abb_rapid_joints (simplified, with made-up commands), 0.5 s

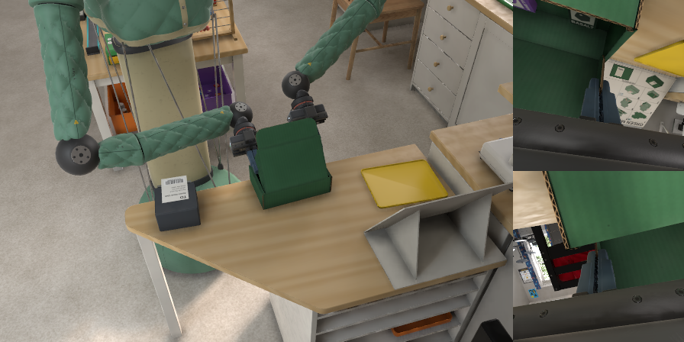R joints 35 16 -99 106 -41 -103 100, 535 107 94, 95 -14 -26, 15 99 2, 2. L joints 46 67 -102 128 -29 -60 107, 557 297 123, 85 -10 -51, 10 99 -2, 2. Torso joints 818. Camera 1491 -292 1068, -67 28 -69, 42 91 -5
T_ROB_R: MoveAbsJ [35.3,16.4,-98.6,106.5,-41.0,-103.5,99.8], v10, fine, tool0;
T_ROB_R: g_MoveTo 2.0;
T_ROB_L: MoveAbsJ [46.1,67.2,-102.1,127.6,-29.2,-59.6,106.5], v10, fine, tool0;
T_ROB_L: g_MoveTo 2.1;
Set_torso [817.7];

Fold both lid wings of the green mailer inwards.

T_ROB_R: MoveAbsJ [35.4,16.4,-98.6,106.4,-41.1,-103.3,99.9], v10, fine, tool0;
T_ROB_R: g_MoveTo 0.3;
T_ROB_L: MoveAbsJ [46.2,67.1,-102.1,127.6,-29.0,-59.7,106.4], v10, fine, tool0;
T_ROB_L: g_MoveTo 26.1;
